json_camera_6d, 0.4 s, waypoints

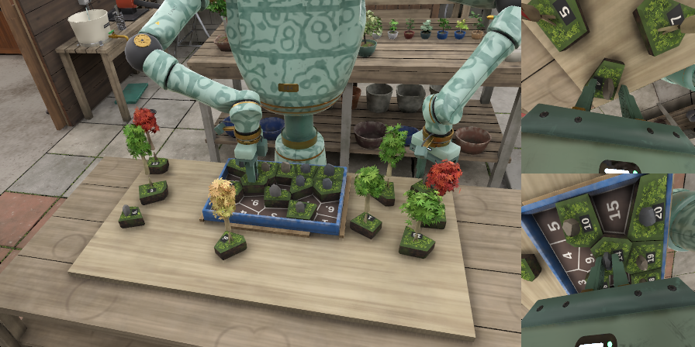R -21 4 1140, 8 78 62, 25 -61 75, 15. L 444 12 1103, 9 78 62, -55 -48 68, 40. Base. Camera 794, -9 -78 -62
{"right": {"position": [-0.021, 0.004, 1.140], "rotation": [-0.966, -0.091, 0.243, 0.246, -0.614, 0.750], "gripper": 0.015}, "left": {"position": [0.444, 0.012, 1.103], "rotation": [-0.828, 0.401, -0.391, -0.554, -0.479, 0.681], "gripper": 0.040}, "base": [0.000, 0.000, 0.000]}

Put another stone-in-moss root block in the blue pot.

{"right": {"position": [-0.021, 0.012, 1.146], "rotation": [-0.966, -0.090, 0.243, 0.246, -0.613, 0.751], "gripper": 0.000}, "left": {"position": [0.444, 0.011, 1.104], "rotation": [-0.829, 0.400, -0.391, -0.553, -0.480, 0.681], "gripper": 0.040}, "base": [0.000, 0.000, 0.000]}
